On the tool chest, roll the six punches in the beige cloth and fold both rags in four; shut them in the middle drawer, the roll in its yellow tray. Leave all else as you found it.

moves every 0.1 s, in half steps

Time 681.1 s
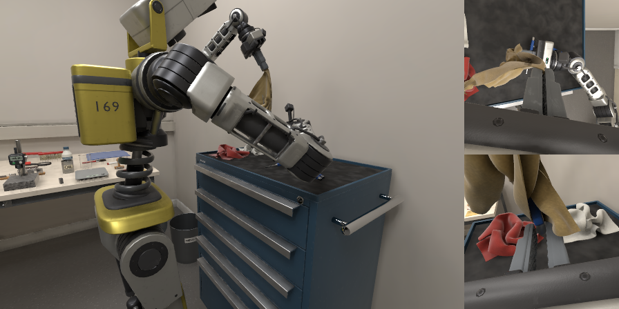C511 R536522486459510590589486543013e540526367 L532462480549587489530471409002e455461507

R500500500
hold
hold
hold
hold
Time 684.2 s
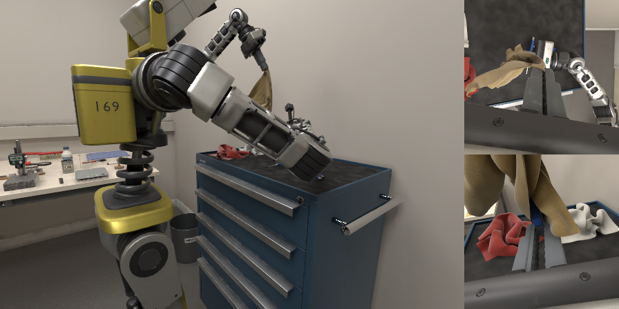C511 R536522486458510590589486543009e540526367 L532461480549587489530471409002e455460507

L497486500
L497486500
L499486501
L499486501
L497484500
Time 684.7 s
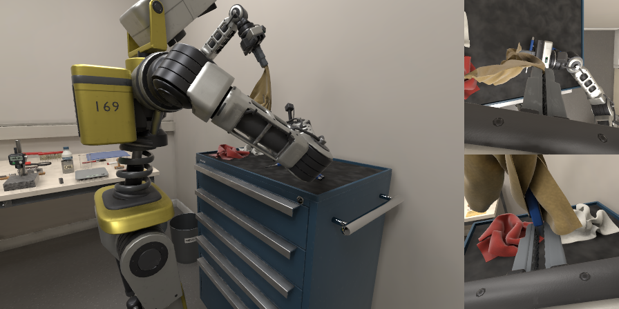C511 R536522486458509590589486543009e540526367 L532458480548587489530471409002e455458506

L497484500
L497484500
L497484500
L497482500
L497482500
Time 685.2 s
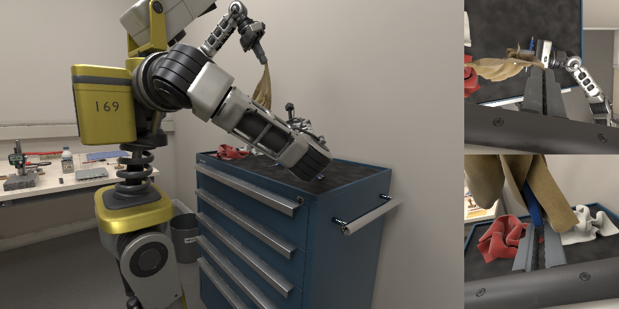C511 R536521486458509591590486542009e540526367 L531455480548587489531471409002e455456505

R500508500497500500500 L497480500
L497480500
L497480500
L497490500
L499496501
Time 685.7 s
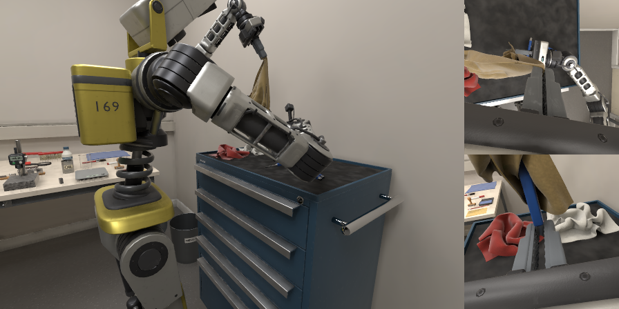C511 R536523486458510590590487543009e540526367 L531450480549586489530471409002e455454503

hold
hold
hold
hold
hold
